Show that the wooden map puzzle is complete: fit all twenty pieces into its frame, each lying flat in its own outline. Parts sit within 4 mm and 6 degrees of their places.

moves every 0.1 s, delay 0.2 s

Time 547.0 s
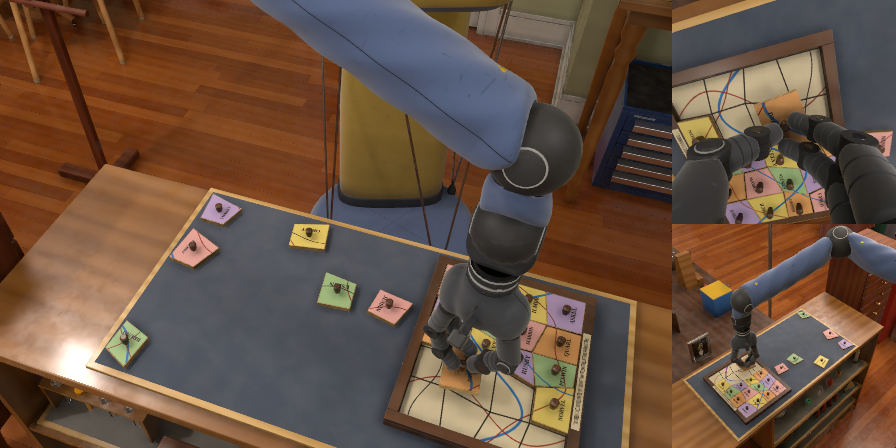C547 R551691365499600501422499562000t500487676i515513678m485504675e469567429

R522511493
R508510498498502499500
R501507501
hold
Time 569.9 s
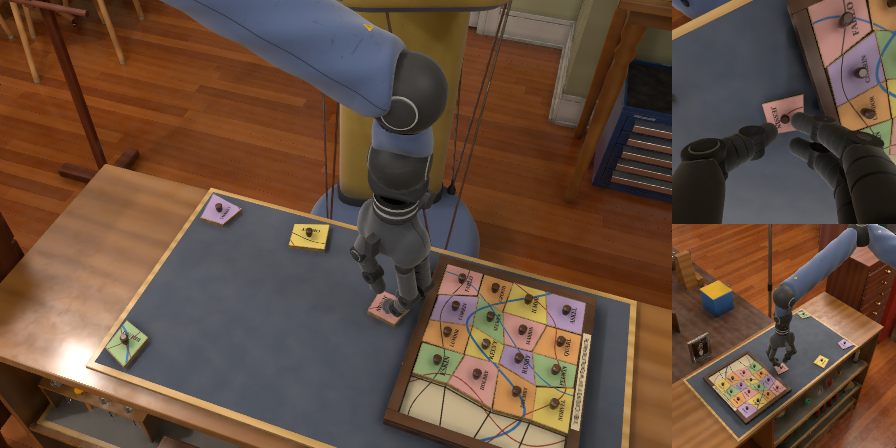C547 R523696397500600500570500429012t500482677i515517678m485517678e432570439

R500511501
R501505501t500505500i500495500m500497501
R501501501i500494500m500496501
Rt500505500m500495500
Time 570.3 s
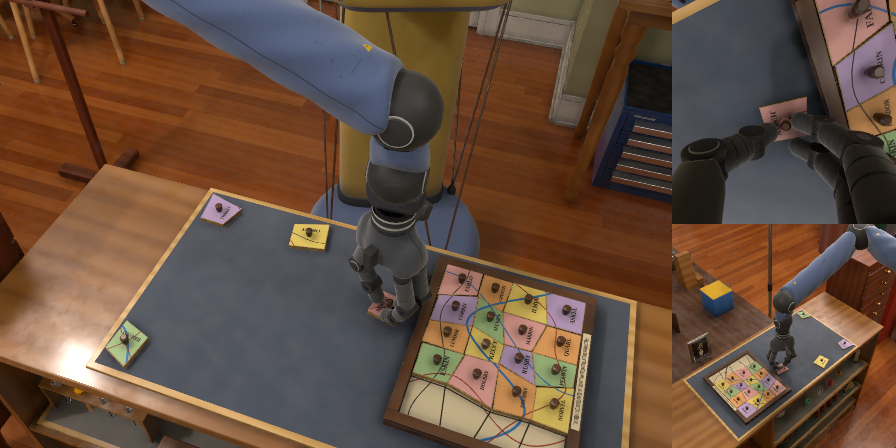C547 R522702397500600500570500429012t500482677i515517678m485517678e433573438

R501500501t500505500i500500499m500494500
Rt500500499i500501499m500494499
Rm500494499
Rt500504499i500494499m500498499
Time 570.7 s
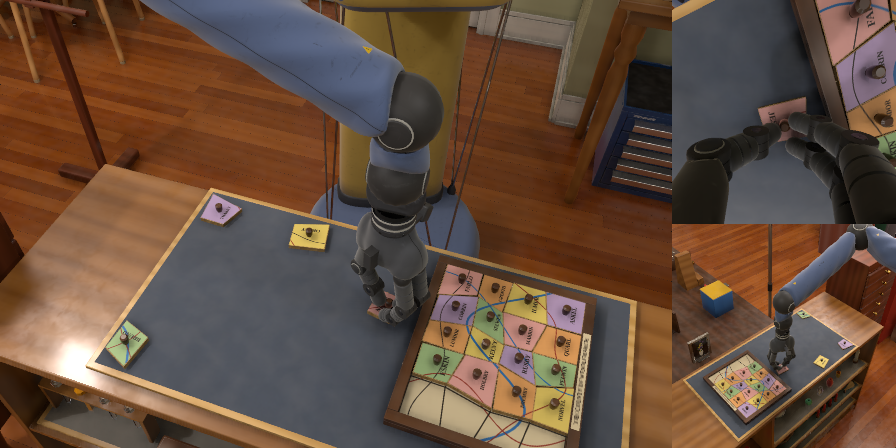C547 R523703397500600500570500429005t500486677i515514679m485512678e433574438

Rt500508498i500491498m500497498
Rt500511496i500489497m500496497
hold
hold
